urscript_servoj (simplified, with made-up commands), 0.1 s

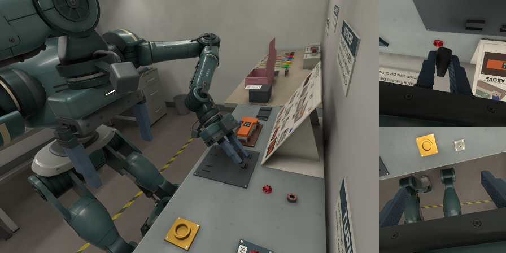R joints 108 45 -88 115 -72 98 -109, 385 -161 267, 0 0 -100, 0 -100 0, 110. L joints 85 45 -111 121 27 -57 -96, 488 118 73, 66 -21 -72, 29 96 -1, 20. Torso joints 257. Base. Camera 633 -327 445, -49 73 -48, 87 47 -16
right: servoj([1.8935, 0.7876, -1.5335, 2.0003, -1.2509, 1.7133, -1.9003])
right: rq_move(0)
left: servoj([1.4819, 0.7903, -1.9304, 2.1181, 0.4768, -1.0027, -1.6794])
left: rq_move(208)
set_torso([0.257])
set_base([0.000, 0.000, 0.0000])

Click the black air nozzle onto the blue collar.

left: servoj([1.4981, 0.7548, -1.8648, 2.1152, 0.7137, -1.2898, -1.5027])
left: rq_move(229)
